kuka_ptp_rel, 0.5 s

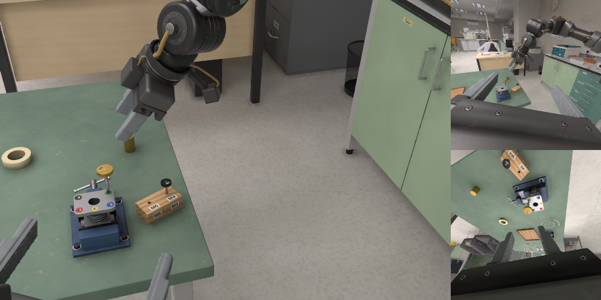R joints 112 25 -111 94 -61 -12 127, 680 -175 251, 56 7 -82, -45 86 -23, 50. L joints 47 56 -28 119 -40 24 -112, 499 172 365, 21 -97 -7, -96 -20 -18, 110. Torso joints 743. Camera 300 404 686, 27 -76 -59, -94 -34 2

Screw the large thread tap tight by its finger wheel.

R: PTP_REL {A1 0.16, A2 0.30, A3 -0.03, A4 0.42, A5 -0.02, A6 -0.07, A7 -0.44}
L: PTP_REL {A1 0.07, A2 -0.04, A3 -0.01, A4 0.17, A5 -0.03, A6 -0.19, A7 0.11}
